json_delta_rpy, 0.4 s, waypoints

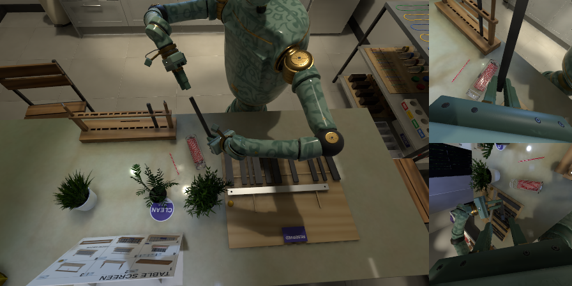R 456 47 377, -5 67 -74, 6 -73 -68, 36. L 438 212 198, 6 -73 -68, -100 -9 0, 15. Base. Camera 702 600 1013, -28 -39 -88, -83 55 2

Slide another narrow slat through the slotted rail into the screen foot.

{"right": {"position": {"x": -3.0, "y": 36.1, "z": -48.9}, "rotation": {"roll": -0.6, "pitch": 0.5, "yaw": 0.6}}, "left": {"position": {"x": 0.0, "y": -0.1, "z": 0.0}, "grip": 0.00}, "base": {"forward": -0.1, "left": 0.1, "turn_left": 0.0}}
